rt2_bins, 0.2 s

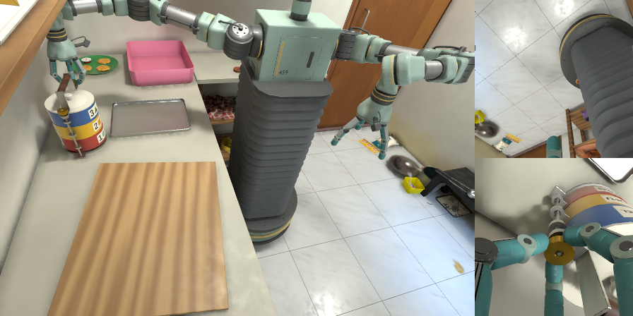R 6 -816 209, 0 -1 -100, 98 21 0, 21, tips 0 -14 143, 19 7 145, -18 11 146. L 438 113 237, 0 0 -100, 0 -100 0, 142, tips 0 82 147, 71 -41 147, -71 -41 147. Base. Camera 987 -434 732, -70 20 -69, 18 98 10

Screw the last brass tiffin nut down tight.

0 128 131 128 128 128 40 244 128 127 129 128 128 128 128 128 128 128 128 128 128 128 128 0 128 128 128 128 128 128 128 128 128 128 128 128
